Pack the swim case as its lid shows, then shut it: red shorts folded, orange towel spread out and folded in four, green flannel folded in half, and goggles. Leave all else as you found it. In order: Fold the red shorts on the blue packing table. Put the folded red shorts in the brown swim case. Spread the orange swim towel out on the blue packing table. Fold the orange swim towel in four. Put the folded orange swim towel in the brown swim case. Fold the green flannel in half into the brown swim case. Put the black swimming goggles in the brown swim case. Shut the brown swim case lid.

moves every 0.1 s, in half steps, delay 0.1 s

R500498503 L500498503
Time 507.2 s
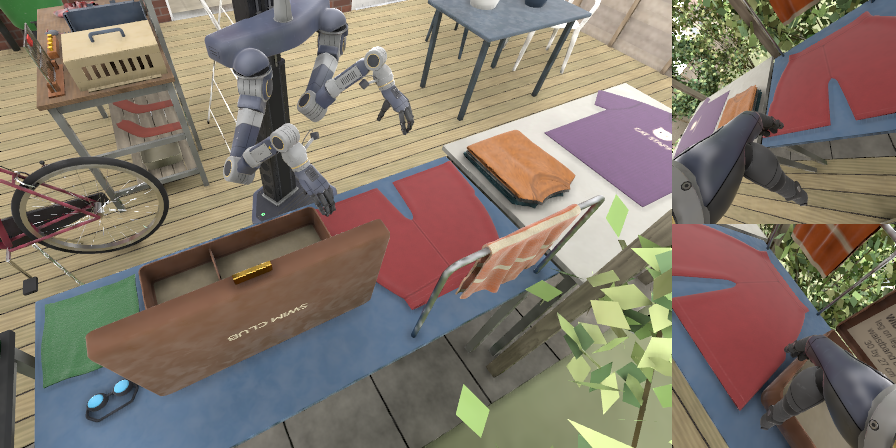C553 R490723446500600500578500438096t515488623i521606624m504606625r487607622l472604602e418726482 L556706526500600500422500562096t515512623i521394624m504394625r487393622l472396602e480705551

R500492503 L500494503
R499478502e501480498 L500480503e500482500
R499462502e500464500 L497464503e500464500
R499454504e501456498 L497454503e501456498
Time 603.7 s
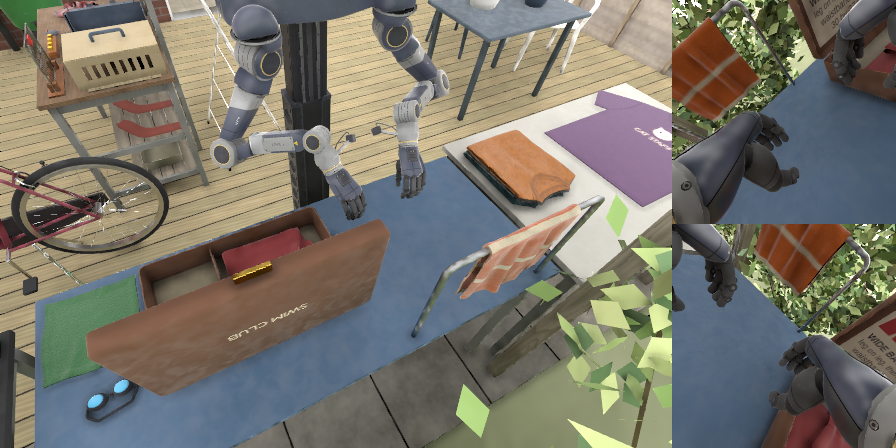C553 R523712432511599496565490425042t515518624i521575625m504575625r488576621l472578609e427689467 L564712452495599489477510597043t515482624i521424625m504424625r487424622l473422609e598679551

B503554500
B503549500
B503544500
B502538500
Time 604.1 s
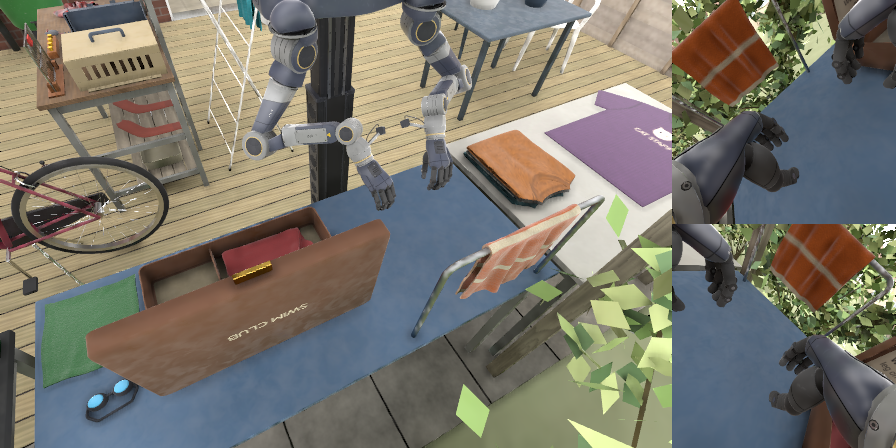C553 R544712441511599496565490425042t515518624i521575625m504575625r488576621l472578609e447689476 L584712461495599489477510597043t515482624i521424625m504424625r487424622l473422609e618679560

B502532500
B502525500
B501518500
B500511500
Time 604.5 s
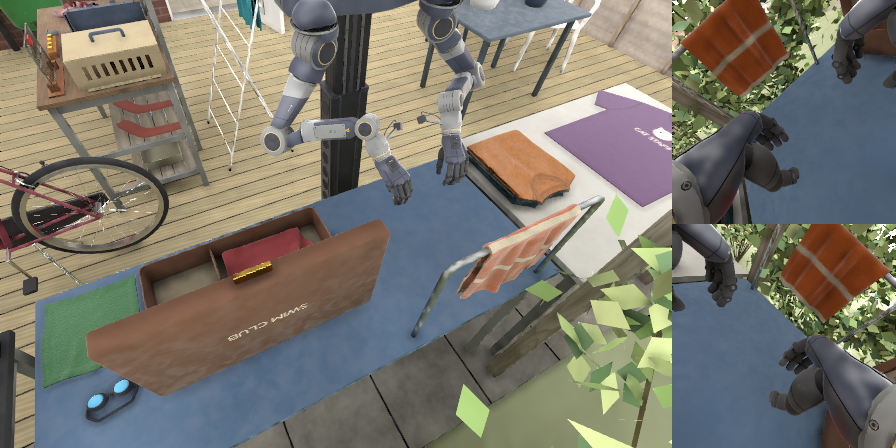C553 R555712445511599496565490425042t515518624i521575625m504575625r488576621l472578609e458689481 L595712466495599489477510597043t515482624i521424625m504424625r487424622l473422609e629679564

hold
hold
hold
hold
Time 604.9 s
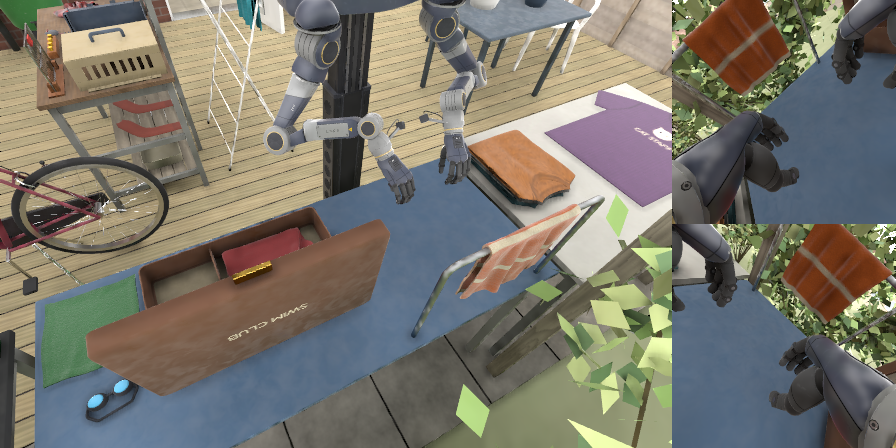C553 R555712445512599496565490425042t515518624i521575625m504575625r488576621l472578609e459689481 L595711466495599489477510597043t515482624i521424625m504424625r487424622l473422609e630679565

hold
R503498500501500498500t500501500i500499500r500499500l501500500 L504498501499500502500t500499500r500501500l500502500
R501494483503506490500t500504500i500498500r500497500l501497500 L513494490494494508500t500495500i500502500m500501500r500503500l500503500
R501488467504510480500t501516497i500492499m500496500 L523488478487490516500t501482497i500508499m500504499
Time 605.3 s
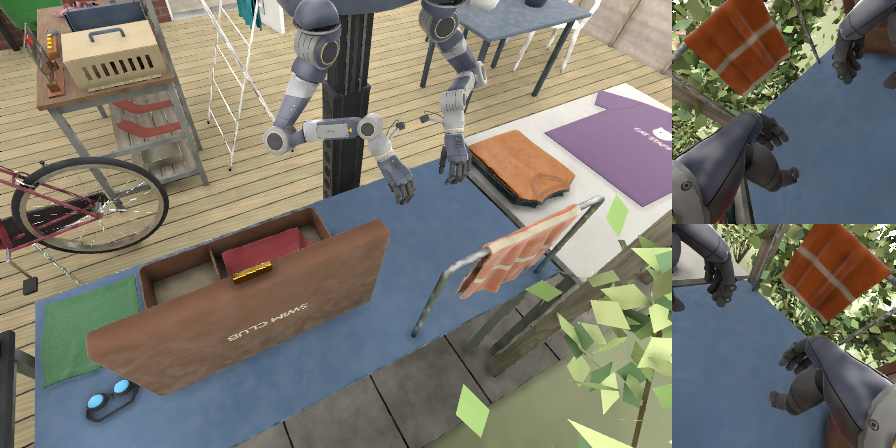C553 R556711444515599497564488424040t515519624i521574625m504575625r488575621l473577609e459689482 L597711465493599487475511596041t515481624i521425625m504424625r487425622l472424609e630679566

R501486457505512475500t500504499i500498499m500499500 L528486471484488520500t500495499i500502500m500501500
R501486457507512475500t501514496i500492498m500495499 L530486470484488520500t501484496i500509499m500506499
R503486458507512475500t499493502i500503501m500499501 L528486471483488517500t499508502i500498501m500501501
R503486458505512475500 L530488473483488517500
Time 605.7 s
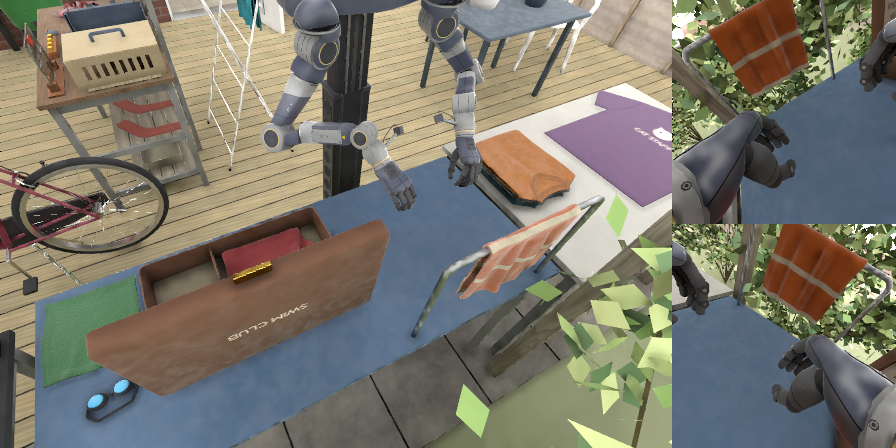C553 R557708434533594500554482418024t516531622i521568624m504571625r488573621l473575609e457689484 L603708457481595474465518592022t516468622i521432625m504429625r487427622l472425609e628680569

R503486458505512475500t499490502i500504501 L530486473484488520500t499511502
R501488457506512477500 L530486473484488520500
R503488458506512477500 L530486473482486519500
R503486458505512475500m500500499 L530488473483486517500
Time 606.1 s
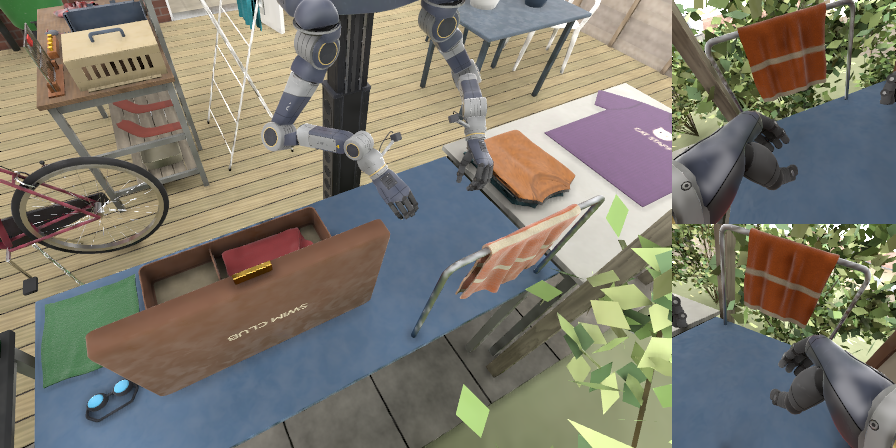C553 R559705424549587501542477412036t515521624i521572625m504572626r488573621l473575609e458690486 L610705450470586460453523585036t515478624i521428626m504428626r487427622l472425609e625682570

R503486458505512475500 L528488471485488519500
R503488458506512474500 L528486471484488520500
R504488460506512474500 L530488473482488519500
R503488458506514477500 L527488473483488517500
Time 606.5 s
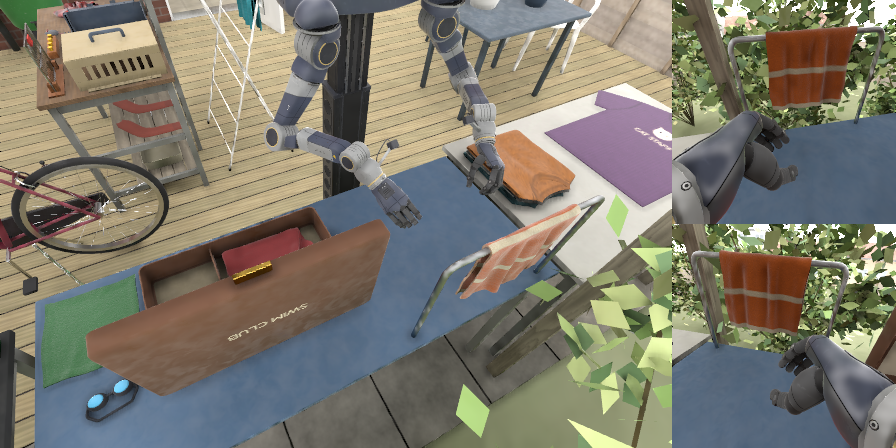C553 R561702415565576499529474408036t515521624i521572625m504572625r488573621l473575609e459691486 L616702443462576446442525577036t515478624i521428626m504428626r487427622l472425609e623683569

R504488460506512477500 L527488473485488519500
R503488461505512475500 L528488471484488520500
R502488460505512475500 L528488471482486519500
R504488460507512475500 L527488473483486517500
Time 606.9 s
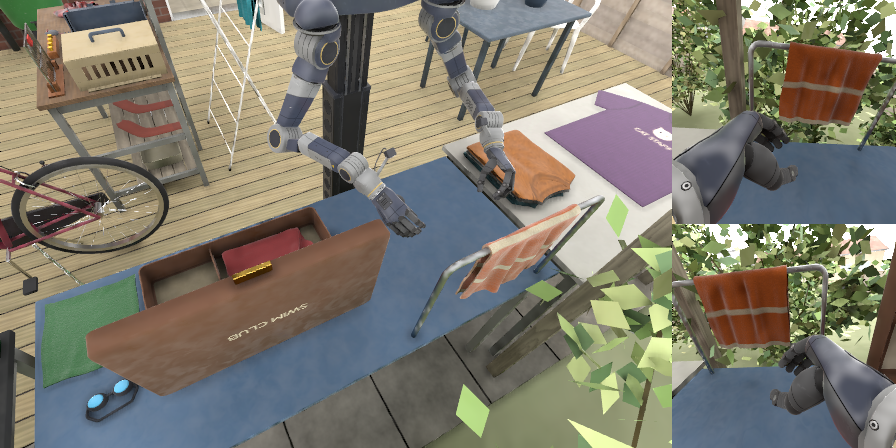C553 R562699405578563496516475405036t515521624i521572625m504572625r488573621l473575609e462691485 L623699436458562434431525568036t515479624i521428626m504428626r487427622l472425609e621686565

R504486460507514475500 L527488473485488519500
R504488460505514475500 L526490472485488519500
R504488460505512475500 L527490473485488519500
R504488460506512477500 L527488473484488520500
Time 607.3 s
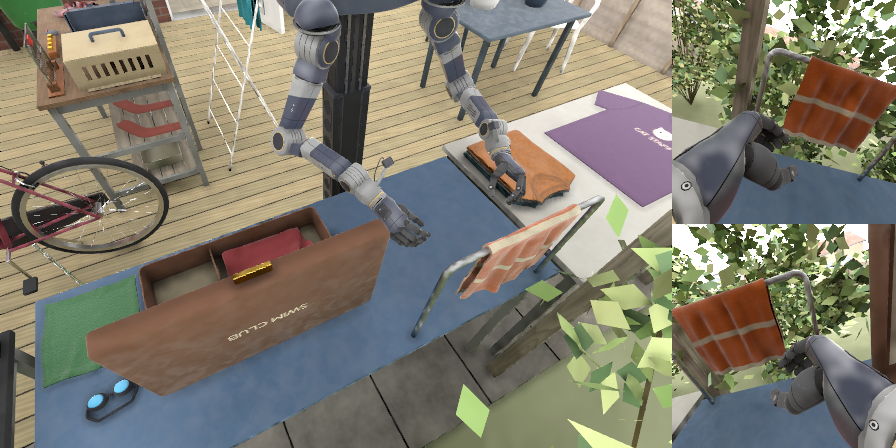C553 R564696395588547491502478402036t515521624i521572625m504572625r488573621l473575609e465692481 L629696429456547424422521558036t515479624i521428626m504428626r487427622l472425609e620687561

R505488463506512477500 L527488470482486519500
R505488463505512475500 L526490472483486517500
R504488460505514475500 L526488472485488519500
R504488460506514477500 L526488472485488519500
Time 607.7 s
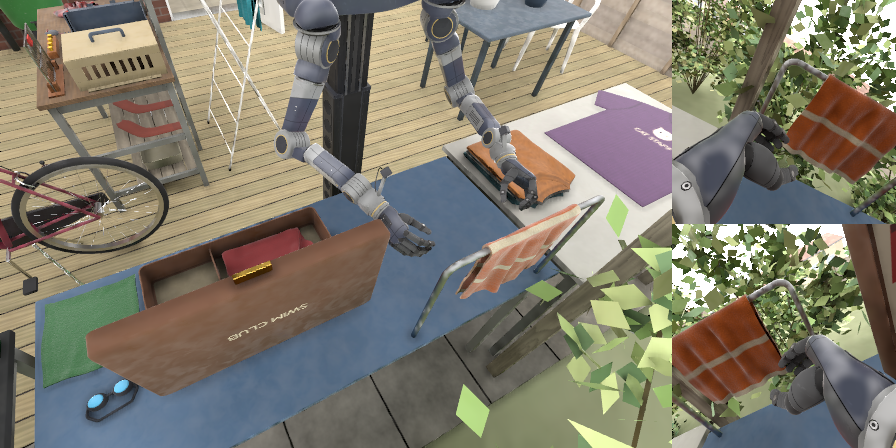C553 R566693386594531484489484402036t515521624i521572625m504572625r488573621l473575609e469691477 L635693421458531415414516548036t515479624i521428626m504428626r487427622l472425609e619689554

R506490461506512477500 L528488471484488520500
R506488461505512475500 L527488473484486520500
R506488461506512474500 L526488472483486517500
R505488463507512475500 L524490470483488517500
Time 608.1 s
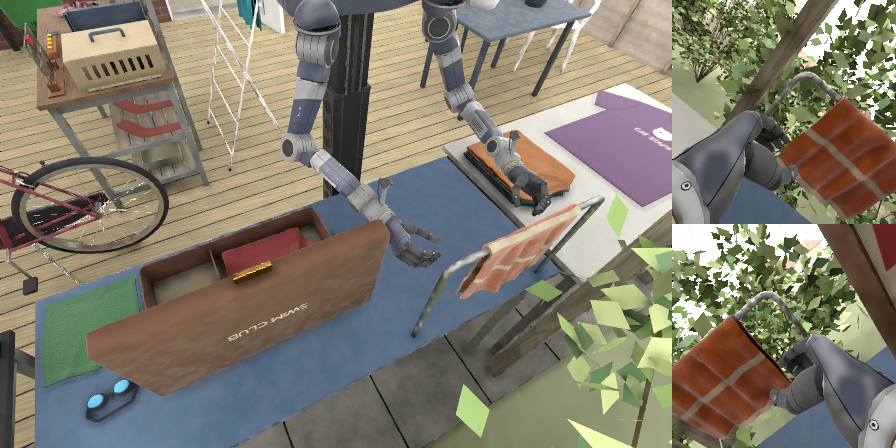C553 R568690376596513477478492403036t515521624i521572625m504572625r488573621l473575609e474691473 L642690414463514408408508538036t515479624i521428626m504428626r487427622l472425609e617690547

R503488461506514477500 L526488472485488519500
R506490464505512478500 L524488473485488519500
R504494480503508487500 L514494486490492512500
hold
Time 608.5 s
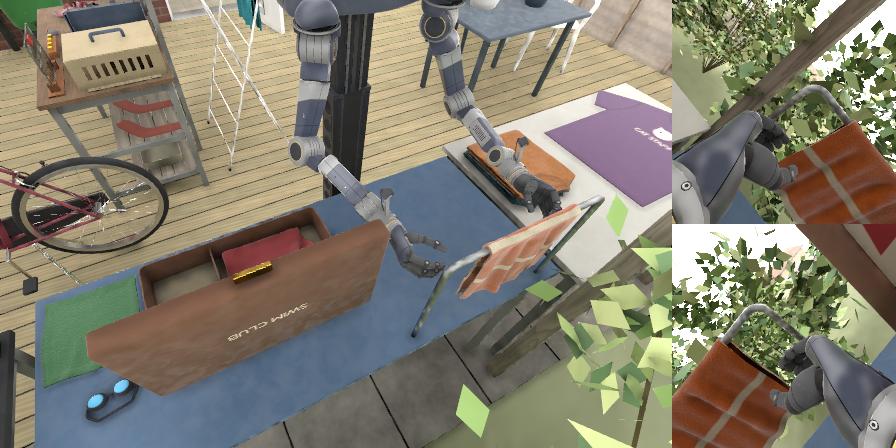C553 R569687368595500470470499405036t515521624i521572625m504572625r488573621l473575609e481690470 L647688408469500405405500531036t515479624i521428626m504428626r487427622l472425609e616690539

R497498503
hold
L499498502
hold
